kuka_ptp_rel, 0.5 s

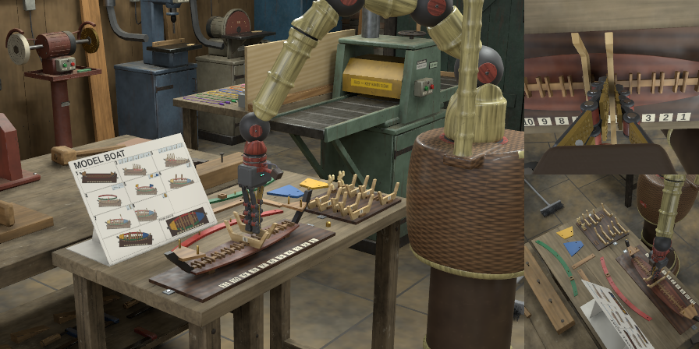R joints -45 39 33 79 0 28 45, 459 435 72, 0 0 -100, 2 -100 0, 7. Torso joints 413. Camera -837 1945 828, 62 -73 -29, -77 -64 0

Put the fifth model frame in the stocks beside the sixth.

PTP_REL {A1 -0.23, A2 1.16, A3 -0.17, A4 -0.94, A5 -0.92, A6 0.56, A7 0.99}
GRIP(0.5)
